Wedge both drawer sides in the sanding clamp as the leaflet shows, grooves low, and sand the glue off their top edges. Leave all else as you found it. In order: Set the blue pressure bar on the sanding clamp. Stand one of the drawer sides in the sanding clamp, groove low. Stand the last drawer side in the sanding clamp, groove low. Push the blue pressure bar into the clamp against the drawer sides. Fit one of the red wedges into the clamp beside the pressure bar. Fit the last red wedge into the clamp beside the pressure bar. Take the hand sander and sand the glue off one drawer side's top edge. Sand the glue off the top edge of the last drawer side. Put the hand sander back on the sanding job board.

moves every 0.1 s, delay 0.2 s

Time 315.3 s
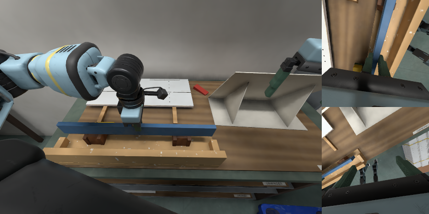C547 R583555309500600499595500468110e621516245 L479595317500600502499502400016e402541316 E518547

hold
L500500500500500500525
hold
hold
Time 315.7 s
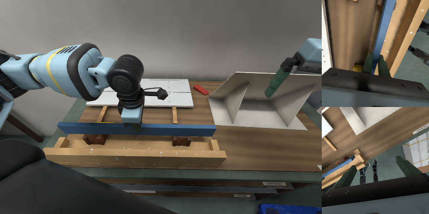C547 R583555309500600499595500468110e621516245 L479595317500600502499502400018e402541316 E518547

hold
L500491500
L500475500
L500471506503500500500
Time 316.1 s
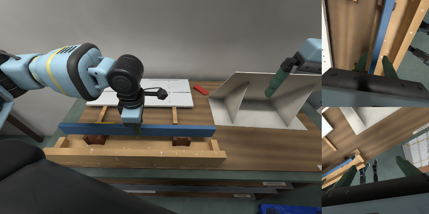C547 R583555309500600499595500468110e621516245 L479595317500600502499502400041e402541316 E518547

L499480518507500499500
L497494533512500499500e495493497
L495506547517500499500
L492514553522500499500
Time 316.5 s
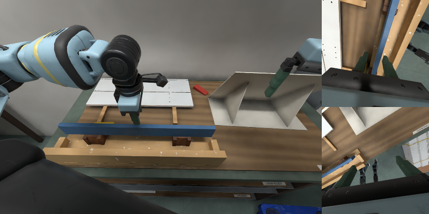C547 R583555309500600499595500468110e621516245 L479585323501600510499510400041e402537316 E518547

L488518553525500500500
L488522549526500500500
L489529545527500499500
L493534536525500499500e497520498
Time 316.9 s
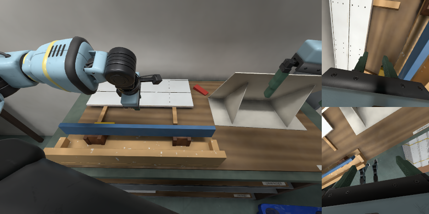C547 R583556310500600499595500468110e621516245 L475591345501591542499542409041e398540314 E518547

L497536527521500500500
L500528517515500500500
L501513506
L500504500502500500500
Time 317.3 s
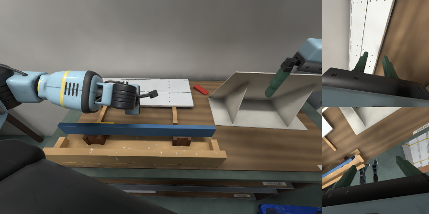C547 R583555309500600499595500468110e621516245 L472605360501572569499569428041e397548313 E518547

hold
hold
L500512506
L500522512501500500500
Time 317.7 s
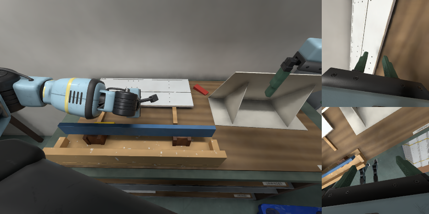C547 R583555309500600499595500468110e621516245 L472607360501569572499572431041e397550313 E518547

L500525514
L500521514
L500515514
L501509514
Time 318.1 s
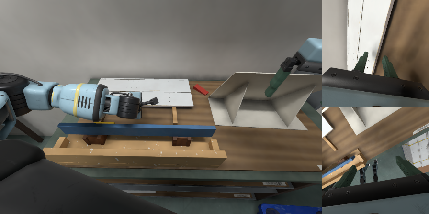C547 R583555309500600499595500468110e621516245 L472616365501569573499573431041e399554313 E518547

L501504514
L500502513e503497502
L500501507
hold
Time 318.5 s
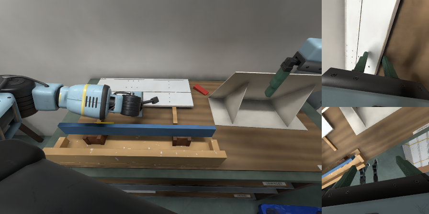C547 R583555309500600499595500468110e621516245 L472619372501569573499573431041e401556314 E518547

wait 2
L500500500
L500495501501500500500
L499487501
L499479502504500500500
